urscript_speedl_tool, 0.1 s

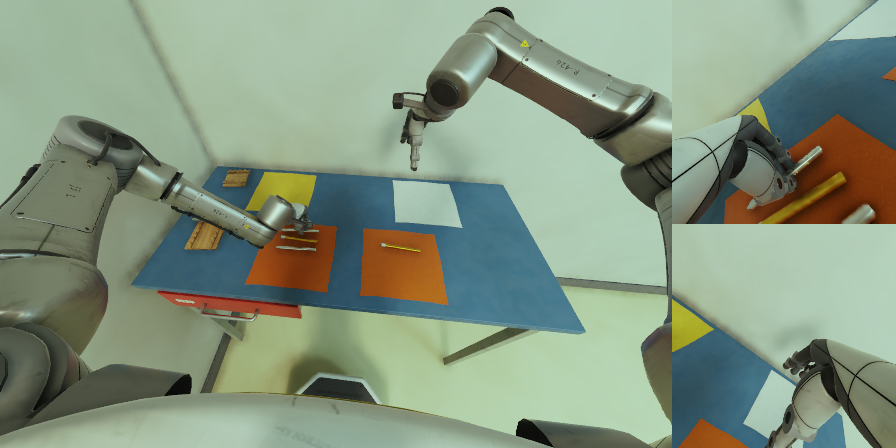R 190 328 519, 0 100 0, 10 0 99, 104, tips 9 -10 133, 25 112 135, 6 113 135, -11 113 131. L -124 642 508, 0 100 -1, -16 -1 -99, 7, tips 16 -37 134, 25 -60 135, 7 -60 136, -12 -58 131. Base. Head 6 50. Camera 793, 0 77 64, 100 0 0

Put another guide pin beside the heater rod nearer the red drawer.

speedl(in_tool([0.000, 0.000, 0.000, 0.00, 0.00, 0.00]), a=5) # right
rq_move(0) # right
set_thumb([0.000, 0.000, 0.000]) # right
set_index([0.000, 0.000, 0.000]) # right
set_middle([0.000, 0.000, 0.000]) # right
set_ring([0.000, 0.000, 0.000]) # right
speedl(in_tool([0.000, 0.000, 0.000, 0.00, 0.00, 0.00]), a=5) # left
rq_move(242) # left
set_thumb([0.005, 0.055, 0.015]) # left
set_index([0.005, -0.035, 0.010]) # left
set_middle([0.000, -0.020, 0.005]) # left
set_ring([0.000, -0.017, 0.010]) # left
set_base([0.000, 0.000, 0.00])
set_head([0.00, 0.00])
